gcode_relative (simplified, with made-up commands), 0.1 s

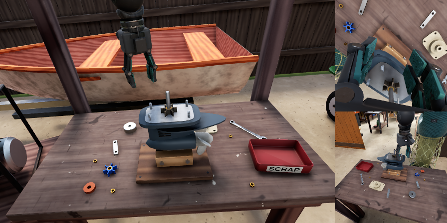R 766 -120 310, 1 0 -100, 62 -78 0, 58. Base. Camera 236 -330 553, 80 20 -56, 20 -98 -7

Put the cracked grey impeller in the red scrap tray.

G91 G1 X-12.0 Y-17.8 Z3.8 A-0.1 B0.1 C0.4 S57.6
